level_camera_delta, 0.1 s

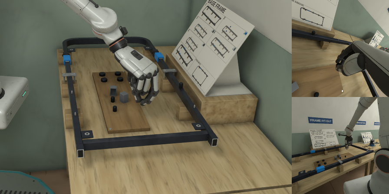R 24 656 1277, 3 100 -2, 91 -4 -42, 4, tips 21 53 176, 34 79 178, 9 77 178, -14 61 79, -31 59 72. Base. Camera 764, 3 45 89, 100 -6 0

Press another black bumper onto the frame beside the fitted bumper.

R535482496500486500496t502515495i498491497m499495498r500500500l501500500 B500500500
